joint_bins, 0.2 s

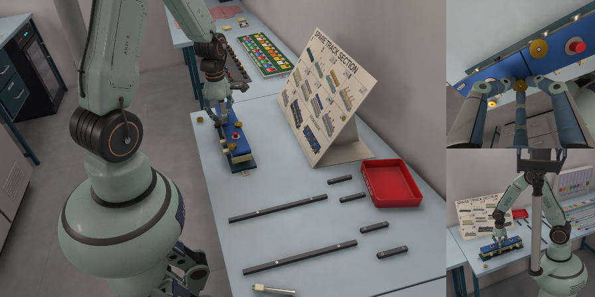R joints -43 20 127 -8 30 -165, 276 259 88, 0 -1 -100, -83 -56 0, 20, tips 0 -18 147, 15 9 146, -15 9 146. Torso joints 308. Base. Camera 179 -619 677, 7 77 -63, 97 -20 -13

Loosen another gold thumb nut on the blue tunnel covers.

129 129 128 129 128 181 43 128 122 130 134 133 130 122 132 130 128 128 128 128
